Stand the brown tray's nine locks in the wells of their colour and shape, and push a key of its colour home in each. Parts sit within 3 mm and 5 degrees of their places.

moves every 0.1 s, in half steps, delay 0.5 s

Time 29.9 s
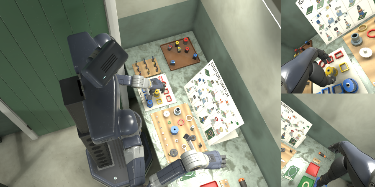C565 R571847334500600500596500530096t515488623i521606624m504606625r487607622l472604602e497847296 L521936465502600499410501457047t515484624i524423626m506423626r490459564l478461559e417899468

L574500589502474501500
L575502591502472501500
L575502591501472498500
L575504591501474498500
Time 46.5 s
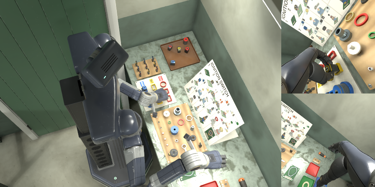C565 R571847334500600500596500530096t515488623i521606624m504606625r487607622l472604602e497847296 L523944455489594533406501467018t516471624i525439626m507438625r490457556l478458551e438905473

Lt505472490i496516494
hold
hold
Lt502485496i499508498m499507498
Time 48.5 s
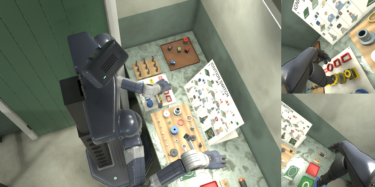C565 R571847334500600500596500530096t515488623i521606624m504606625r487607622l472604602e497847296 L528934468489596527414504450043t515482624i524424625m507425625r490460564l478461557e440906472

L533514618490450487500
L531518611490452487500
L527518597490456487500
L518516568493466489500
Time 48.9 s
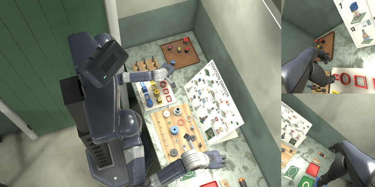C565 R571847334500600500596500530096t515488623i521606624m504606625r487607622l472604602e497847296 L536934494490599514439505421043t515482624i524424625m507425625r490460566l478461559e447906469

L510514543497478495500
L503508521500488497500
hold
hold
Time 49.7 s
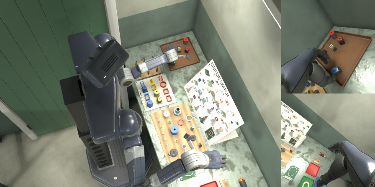C565 R571847334500600500596500530096t515488623i521606624m504606625r487607622l472604602e497847296 L547940527500600500487500401043t515482624i524424625m507425625r490460566l478461560e470904472

L498536499t500496500i500505500m500505500
L498530499499502502500t500497500i500505500m500505500
L497520500t500496500i500505500m500505500
Lt500496500i500505500m500505500
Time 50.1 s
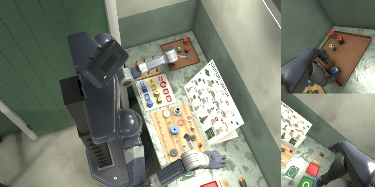C565 R571847334500600500596500530096t515488623i521606624m504606625r487607622l472604602e497847296 L547942527500600500487500401040t515481624i524426625m506427625r490460566l478461560e470904472

Lt500496500i500505500m500505500
L497500500t500496500i500505500m500505500
Lt499496500i500505500m500505500
Lt499496500i500505500m500505500
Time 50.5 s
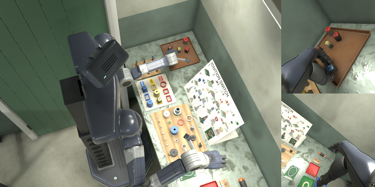C565 R571847334500600500596500530096t515488623i521606624m504606625r487607622l472604602e497847296 L547948526499600500486500401028t515476624i524432625m506433625r490460566l478461560e469904472

Lt500495498i499502499m500503498
Lt502483495i498506497m500507496r500500497l501500498
Lt503474490i498511496m499511494
Lt503473490i498512496m499512494r500500497l501500497
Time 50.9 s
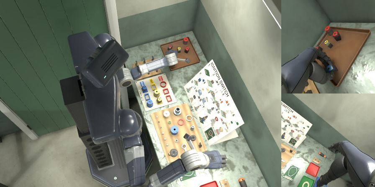C565 R571847334500600500596500530096t515488623i521606624m504606625r487607622l472604602e497847296 L547949526500600500486500401018t515472624i524438626m506439626r490460566l478461560e469904472

L499496502t503473490i498513495m499513494r500500497l501500497
L499482502i498514495m499514494r500500497
L496468499r500500497l500500498
L488462487500504497500r500500497l500500498
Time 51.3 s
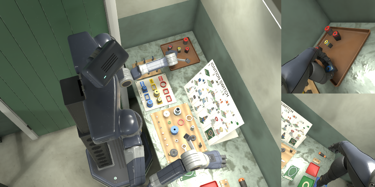C565 R571847334500600500596500530096t515488623i521606624m504606625r487607622l472604602e497847296 L547949526499600500486500401015t515470624i523440625m507440625r490460565l479461559e469904472

L476464469500510500500
L457464445500522500500r500499497l500499498
L442466424500534500500
L434468412500542500500
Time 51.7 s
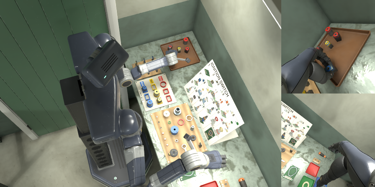C565 R571847334500600500596500530096t515488623i521606624m504606625r487607622l472604602e497847296 L547947526499600500486500401014t515469624i524440625m506440625r490460561l479461555e469904472

L430472403500546500500r500499499l500499499
L430476401499546502500
L429480402499546502500
L429486402498548499500r499499499l500499499
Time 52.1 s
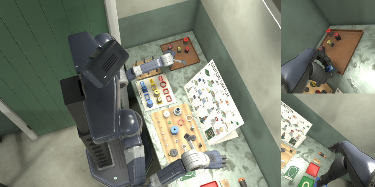C565 R571847334500600500596500530096t515488623i521606624m504606625r487607622l472604602e497847296 L540939517500600500474500403014t515470624i524440625m505441625r490459558l479460553e462906470

L427490401498548499500
L427500401499546502500e400452530
L432510407499546502500e415448541
L446528428499544502500
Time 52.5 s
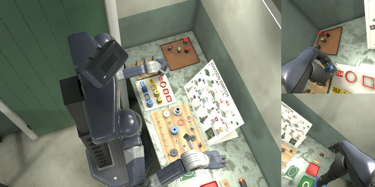C565 R571847334500600500596500530096t515488623i521606624m504606625r487607622l472604602e497847296 L525933495500600501443500418014t515470624i524440625m505441625r490458557l478459552e438905467

L463544450500540500500
L480546475498530499500
L492538494497520500500
L499522502
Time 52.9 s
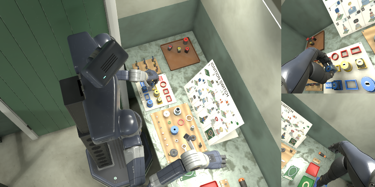C565 R571847334500600500596500530096t515488623i521606624m504606625r487607622l472604602e497847296 L510932473500600501418500443014t515470624i524440625m505441625r490458556l478458551e414897471

L499506502500502500500
hold
hold
L502504501500504497500
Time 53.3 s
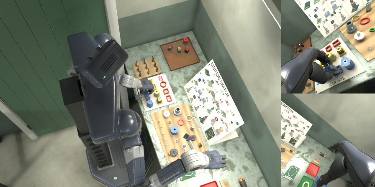C565 R571847334500600500596500530096t515488623i521606624m504606625r487607622l472604602e497847296 L503941464500600500406500467014t515470624i524440625m505441625r490458556l478458551e402888478

L503510500501508496500
L500512500
L499512502
L499514502
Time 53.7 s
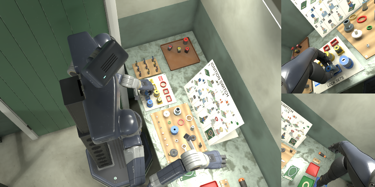C565 R571847334500600500596500530096t515488623i521606624m504606625r487607622l472604602e497847296 L503942464500600500405500469014t515470624i524440625m505441625r490458556l478458551e402888478

L500516500
L499516502
L499512502
hold
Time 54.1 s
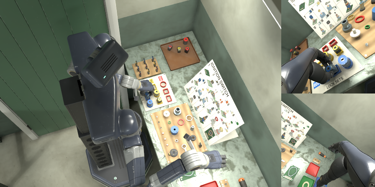C565 R571847334500600500596500530096t515488623i521606624m504606625r487607622l472604602e497847296 L504945464502600501404502473014t515470624i524440625m505441625r490458556l478458551e402887479

hold
Lt502479493i498510496m500510495r500499500
Lt500493498i499504499m500503499r500499500
Lt500501500i500499500m500499500r500501500
